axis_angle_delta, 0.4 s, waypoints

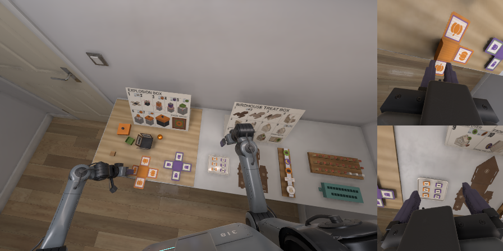R 359 -293 202, 0 0 -100, 0 -100 0, 94. L 324 337 109, -2 -26 -97, -15 -96 26, 22. Base. Camera 215 -11 989, 36 -7 -93, -20 -98 0

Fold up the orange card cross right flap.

right position: -0.1 -0.1 0.0; rotation: -0.95 0.31 -0.07 0.1
left position: -4.9 -0.7 -0.5; rotation: -0.13 -0.06 0.99 35.3
base: 0.0 0.0 0.0
